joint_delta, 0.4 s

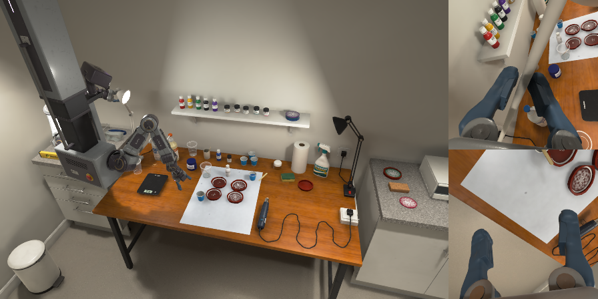R joints 148 18 -58 137 -26 7 53, 231 -451 287, 29 -17 -94, 91 -27 33, 72. L joints 143 51 56 92 13 -37 71, 487 145 628, 47 -82 -33, -75 -18 -63, 12. Torso joints 669. Base. Camera -853 -1265 1482, 73 36 -58, 42 -91 -4

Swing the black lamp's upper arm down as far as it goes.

L501505496505503498498554 B500500500
